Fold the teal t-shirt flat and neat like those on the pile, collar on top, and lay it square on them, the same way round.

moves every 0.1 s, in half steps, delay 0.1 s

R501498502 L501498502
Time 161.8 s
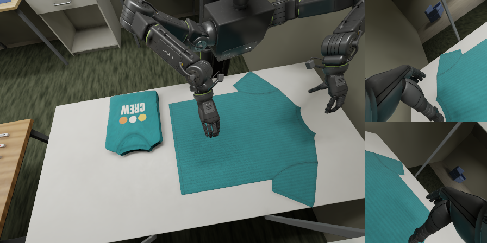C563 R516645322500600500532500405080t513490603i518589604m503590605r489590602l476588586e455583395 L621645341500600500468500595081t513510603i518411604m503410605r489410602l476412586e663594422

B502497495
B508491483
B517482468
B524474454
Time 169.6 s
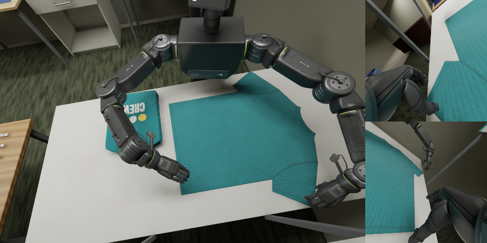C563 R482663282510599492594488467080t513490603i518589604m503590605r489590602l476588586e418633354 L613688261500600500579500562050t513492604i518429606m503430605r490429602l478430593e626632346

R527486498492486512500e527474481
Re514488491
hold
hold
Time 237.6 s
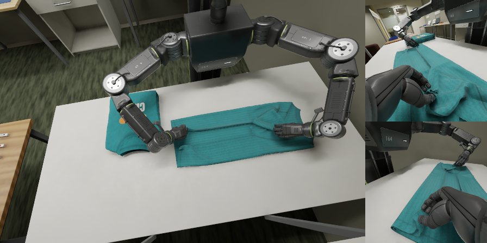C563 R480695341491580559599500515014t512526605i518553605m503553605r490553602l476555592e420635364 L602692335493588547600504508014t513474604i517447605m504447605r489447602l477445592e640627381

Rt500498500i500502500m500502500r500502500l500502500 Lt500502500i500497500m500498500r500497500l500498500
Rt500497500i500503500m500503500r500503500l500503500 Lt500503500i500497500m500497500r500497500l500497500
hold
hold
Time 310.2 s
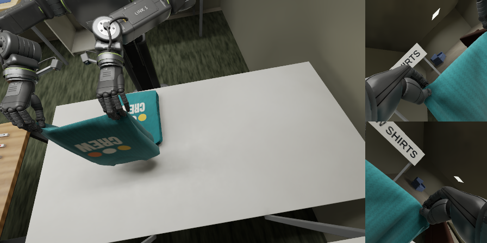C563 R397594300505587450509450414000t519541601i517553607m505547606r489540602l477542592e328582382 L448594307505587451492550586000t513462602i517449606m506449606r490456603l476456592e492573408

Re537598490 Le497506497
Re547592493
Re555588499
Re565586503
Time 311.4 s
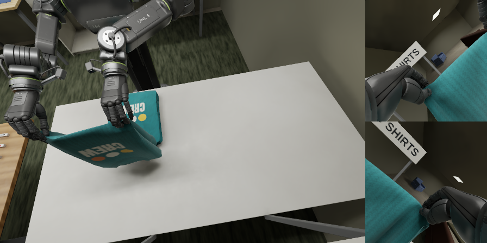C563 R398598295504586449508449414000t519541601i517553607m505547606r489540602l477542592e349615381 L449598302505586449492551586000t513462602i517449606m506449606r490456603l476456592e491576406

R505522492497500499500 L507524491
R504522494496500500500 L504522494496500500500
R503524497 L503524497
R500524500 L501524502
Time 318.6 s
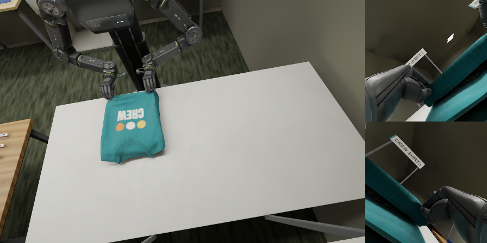C563 R388682384508556417505417445000t519541601i517553607m505547606r489540602l477542592e312662456 L439682391508556417495583555000t513461602i518449607m501450607r489459602l477458592e503651462

R496514523e503500526 L496514525496500500500e491508522
R496514523e505500530 L498512522e491508522
R496514523497500499500e505500526 L498514522e491508522
R498514524 L498514522498500501500e492508520
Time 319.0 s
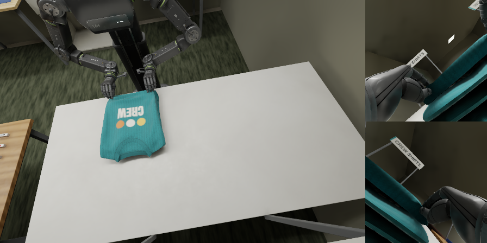C563 R387684388508554416505416446000t519541601i517553607m505547606r489540602l477542592e312662460 L439684395508554416495584554000t513461602i518449607m501450607r489458603l477458592e501653466

R497510520 L497512520e494506517
R499506513498502501500
hold
hold
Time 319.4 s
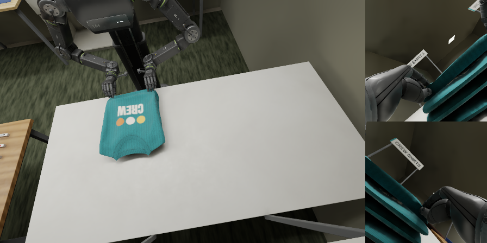C563 R387686390508553415505415447000t519541601i517553607m505547606r489540602l477542592e313662463 L438686398508553416495585553000t513461602i518449607m501450607r489457603l477458592e500654469

R498500501500500500500
hold
hold
hold
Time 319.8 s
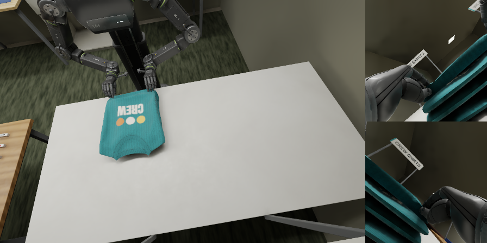C563 R387686390508553415505415448000t519541601i517553607m505547606r489540602l477542592e313662463 L438686398508553416495585553000t513461602i518449607m501450607r489457603l477458592e500654469

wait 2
R500500504 L500500506498498501500
R498500507502498499500 L499500509e495504515
R499502509 L498500511e493506522
R498502511 L498500511e494504524
R499502513 L499502513e495504521
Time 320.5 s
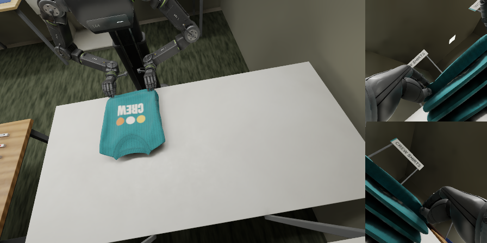C563 R387686391509553416505415447000t519541601i517553607m505547606r489540602l477542592e312662463 L438686399509553415495585552000t513461602i518449607m501450607r489457603l477458592e500654471

R498500511 L498502511e495502521
R500500511 L498502511e495502521
R500500511 L500500511e495502521
R500502511 L498502511e495502521
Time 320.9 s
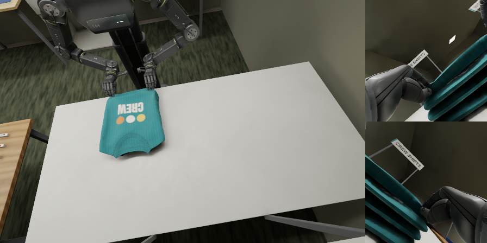C563 R387686393509553416505415447000t519541601i517553607m505547606r489540602l477542592e312661464 L438686400509553415495585552000t513461602i518449607m501450607r489457603l477458592e499655475

R500502511e504500516 L498502511e494502519
L499502509e497502514
hold
hold
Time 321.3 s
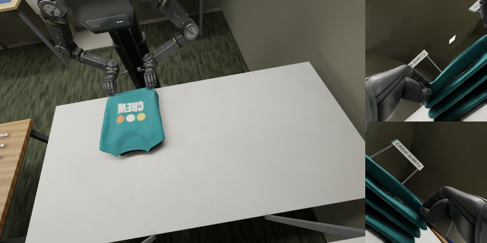C563 R387687394509553416506415447000t519541601i517553607m505547606r489540602l477542592e312661466 L438687402509553415494585552000t513461602i518449607m501450607r489457603l477458592e498655478

hold
R499500503
Lt505468478
R499498503t499524485i499473488m499489494r500501500l500501500 Lt504473483i498525489m503514493r501502499l499499500
Rt496510496i499482494m499494497r500504500l500504500 L501498502t501487494i499516494m503509496r501500499l499497500e497500510
R500496500t494492502i500494497m500501499r500507500l500508500 L500496500t499506501i499504498m502501498r501493500l500491500e495500515
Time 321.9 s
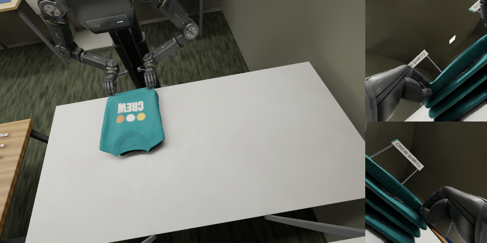C563 R387687394509553416505415447000t519541601i517553607m503547606r489541602l477542592e312662466 L438687402509553415494585552000t514461602i518449607m501450607r489456603l477458592e498655478

R499496498t494490503i501494498m501500499l500506500 Lt499506502i499504498m502504498r501497499l500495500e494502517
R499496498t493484503i501499498m501505499r500508500l500507500 L499496498t498512502i499499498m501498498r500492499l500492500
R499496498t495490502i501499499m500502500r500504500l500503500 L499496498t499506501i500501499m501501499r500498499l500497500e495502515
R499496498t497489501i500506500m500506501r500507500l500506500 Lt499510500i500495499m500494499r500493500l500493500e493500515
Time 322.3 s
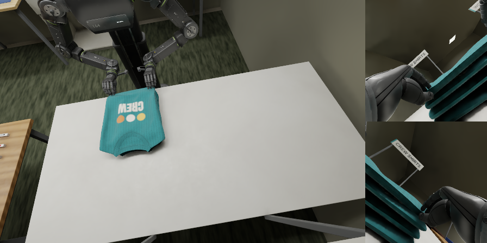C563 R387686394509553416505415447006t513531604i518549605m503550605r489549602l477550592e312661466 L438686402509553415494585552008t513471605i517450605m504450605r490450602l476450592e497655481

R499496498t498492501i500502501m500501501r500502500l500503500 L500496500t500501500i500499500m500499500r500499500l500498500
Rt499487500i500507500m500505500r500506500l500507500 L499496498t500504499i500494500m500494500r500494500l500493500e493502515
R499498498t499491500i500501500m500501499r500501500l500502500 L499496498t501500500i500498501m500498501r500498500l500498500e492502518
R499498496t500487500i500506500m500506500r500506500l500506500 L499496498t500504500i500494501m500494501r500494500l501494500e492502518
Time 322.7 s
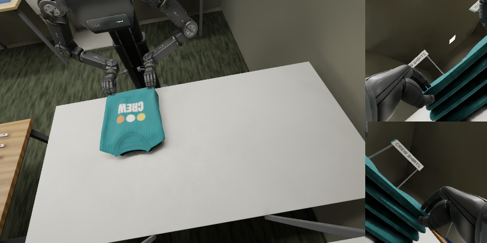C563 R387685394509553416505415447017t511524604i518554605m503554605r489554602l476556592e312661466 L438685401509553415494585552017t512476604i517447605m504446605r490446602l476444592e496655483

R500498496t500491500i500502500m500502500r500502500l500502500 L499494498t500501500i500498500m500498500r500499500l500499500e493502515
R499498509t501490500i500504500m500504500r500504500l500504500 L497496510t500503500i500496500m500496500r500496500l500496500e492500524
R496496525m500503500r500503500 L497494527t501500500i500500499m500500499r500501500l500499500e489496538
R494492536t501496501i500502500e493492528 L495494538t500503500i500498500m500498500r500498500l500497500e492492541
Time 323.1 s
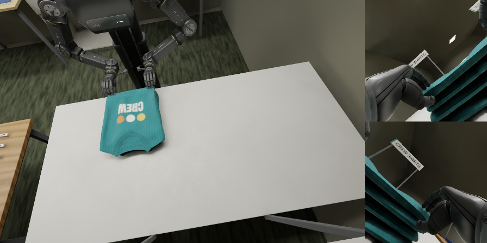C563 R387685395509554416505416447030t512514604i518557605m503557605r489558602l476560592e312661466 L438685402509553415494585552023t512478604i517443605m504442605r490442602l477441592e495656486

R493490539t501501500l501502500e496490542 L494490541t500501500l500499500
R495488532t501510500i500498500m500499500e498490539 L495488532t500502500i500498500m500498500r500498500l500498500
R496486523t500505500i500502500m500502500r500502500l500502500e497492527 L497484520i500499500l500499500
R498482511 L499482509t500503500i500498500m500498500r500498500l500498500
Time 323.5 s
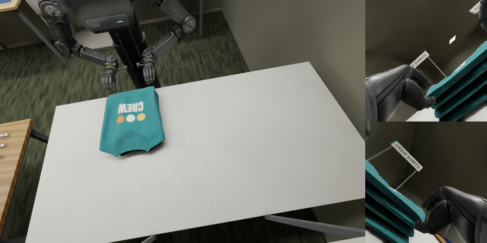C563 R386683401509553416505415447029t513516604i518558605m503559605r489560602l477562592e311660472 L437683409509553415494585552026t513480604i518441605m504441605r490441602l477439592e494654492

R499478503i500503500 L501478502502500499500t500501500i500499500m500499500r500499500l500499500
R498470494503500501500t500498500i500503500m500502500r500502500l500502500 L503472497504500499500t500503500i500497500m500497500r500497500l500497500
R496466491504500500500t500499500 L504466492504500500500t500501500i500499500m500499500r500499500l500499500
R495460487504500500500t500497500i500503500m500503500r500502500l500503500 L506460487t500504500i500496500m500497500r500496500l500497500
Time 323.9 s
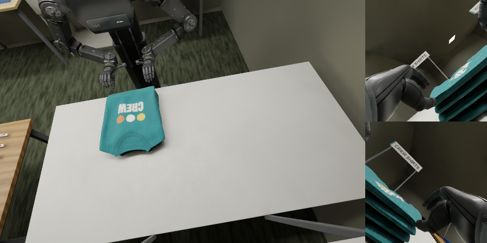C563 R385679401508554416506416446032t512517604i518562605m503562605r489563602l477564592e310659474 L437679409509554416495584554031t513482604i518439605m504439605r490438602l477436592e495653494

R496456482504500500500t500499500i500501500m500501500l500501500 L509456484503500501500t500501500i500499500m500499500r500499500l500499500
R496454478t500497500i500503500m500503500r500503500l500503500 L510454481504500500500t500504500i500496500m500496500r500496500l500496500
R495454474503500501500t500499500i500501500m500501500r500501500l500501500 L511454479504500500500t500501500i500499500m500499500r500499500l500499500
R495454463507500502500t500495500i500505500m500504500r500504500l500505500 L515454467507500502500t500505500i500495500m500495500r500495500l500495500
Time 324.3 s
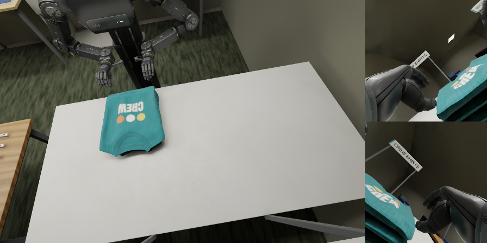C563 R385671398508557418506418444037t512515604i518564605m503564605r489565602l477566592e309658474 L439671406508556418494583556036t512485604i518436605m504436605r489436602l476434592e498651493

R494454449511500502500t500499500i500501500m500501500r501501500l500501500 L519454453511500502500t500501500i500499500m500499500r500499500l500499500
R494452427516500503500t500494500i500506500m500505500r501506500l501504500 L525452431516500503500t500506500i500494500m500494500r500494500l501494500
R493450407518500502500t500499500i500501500m500501500r500501500l500501500e520522439 L533452411518500502500t500501500i500499500m500499500r500499500l501500500
R494448391518500502500t500494500i500506500m500506500r500506500l500506500e523524414 L536450397518500502500t500506500i500494500m500494500r500494500l500495500e519504420
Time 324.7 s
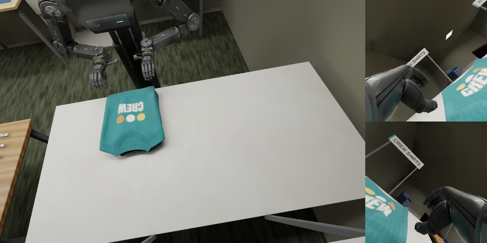C563 R384663388507563423507422437044t512511604i518568605m503568605r490569602l477570592e310659470 L443663397508563422493578562044t512489604i518432605m504432605r489431602l477429592e500651489

R493448383518500502500t500499500i499500500m500501500r500500499l500502500e524520393 L538450390516500503500t500501500i500499500m500499500r500500499l500499500e521500407
R491452390518500502500t500494500i500506500m500506500r500506500l500505499e523512389 L538450396516500503500t500506500i500494500m500494500r500494500l500495499e522492404
R490452404518500502500t500499500i500501500m500501500r500501500l500501499e518504393 L537452409518500502500t500501500i500499500m499500500r500499500l500499500
R488456423516500503500t500494500i500506500m500506500r500506500l500506498 L534456430518500502500t500506500i500495500m500495500r500494500l500497499
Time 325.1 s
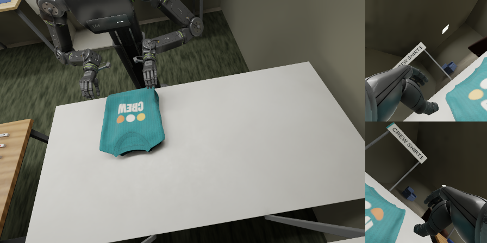C563 R382655368507571430508430429052t512507604i518572605m503572605r490572602l477573592e314663454 L449655378507571429492571570052t512493605i518428605m503428605r489428602l477426592e503651474

R486458441513498501500t501499500i500501500m500501500r500501500l500502499 L529458446513500501500t500501500i500499500m500499500r500499500l500499500
R486460452511498502500t501494500i500505500m500506500r500506500l500506498 L527460458511498500500t500506500i500494500m500494500r500494500l500495498
R484462457511498500500t500499500i500501500m500501500r500501500l500502499 L525462463511498500500t500501500i500499500m500499500r500499500l500499500
R484464457511498500500t500495500i500505500m500505500r500505500l499506498 L525464465511498500500t500506500i500495500m500495500r500495500l500496498
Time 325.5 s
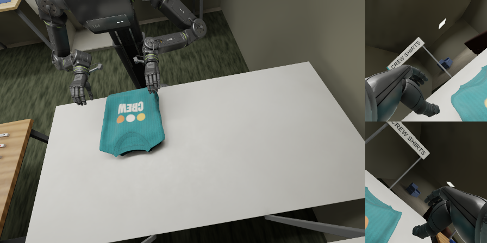C563 R380648357506577437509436423060t513503604i518576605m503576605r490577602l477576591e315662439 L455648368507577436491564576060t512497605i518424605m503424605r489423602l477422591e506648463

R485466459511498500500t500499500i500501500m500501500r500501500l499502499 L523464466511498502500t500502500i500499500m500499500r500499500l500498499
R484466463511500500500t500495500i500504500m500504500r500504500l500505498 L524466467511498502500t500505500i500496500m500495500r500496500l500495498
R486466467509500501500t500499500i500501500m500501500r500501500l500501499 L523468470511498500500t501502500i500499500m500498500r500499500l500497499
R484468470509498501500t500496500i500504500m500504500r500504500l500504498 L522468475511498500500t501504500i500496500m500496500r500496500l499495498
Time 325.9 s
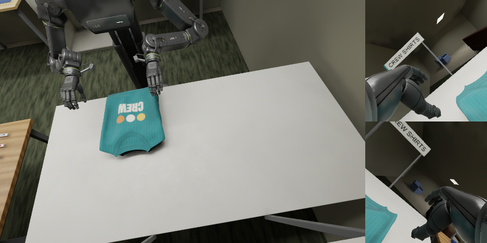C563 R377643350507581442510442419067t513499604i518579606m503579605r489580602l477581589e315659429 L459643362506581442490558581068t512501605i518421605m503421605r489420602l477421590e508644455

R483470472511498500500t500499500i500501500m500501500r500501500l500501500 L522470479511498500500t500501500i500498500m500498500r500498500
R483472477511498500500t500496500i500504500m500504500r500504500l500502499 L521472482511498500500t500503500i500496500m500496500r500496500l500496498
R484472480511498500500t500499500i500501500m500501500r500501500e492472460 L520472486511498500500i500499500m500498500r500498500l500498499
R501466485507492502500t500496500i500504500m500504500r500504500l500503499e448426436 L520474490511498500500t500504500i500497500m500497500r500496500l500497499
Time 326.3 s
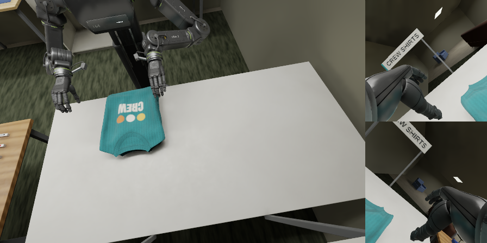C563 R375638345507585448511447416074t512496604i518583606m503582606r489583602l477582589e315655422 L463638358507585448489553584075t513504605i518417605m503417605r489417602l477417588e510640449

R494472489509494501500e395356420 L518476496511498500500
R478486493509500501500e391350438 L512482498509498501500r500498500
R471498498508506499500e430400473
L501494502
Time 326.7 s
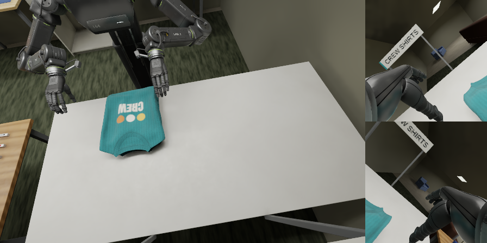C563 R373634343507588452513452414080t512493604i518586605m503585606r489586602l476585587e302637410 L466635356507588453487547587080t513507604i518414605m503415605r489414602l476415587e511637446

R495498504
hold
L501500502
B496499500
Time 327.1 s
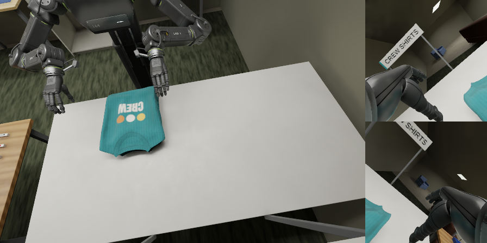C563 R372634343507588453512453413080t512493604i518586605m503585606r489586602l476585587e299631410 L466634356507588454487547587080t513507604i518414605m503415605r489414602l476415587e511636445

B486499500
B474500500
B462500500
R500494513 B452500501
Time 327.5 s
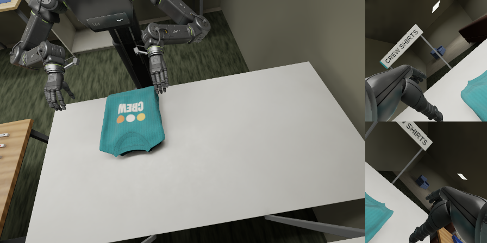C563 R370635350507588454512453413080t512493604i518586605m503585606r489586602l476585587e297631416 L465635363507589454487546588080t513507604i518414605m503415605r489414602l476415587e510636451

B444500501
B440500500
B437500500
B437500500
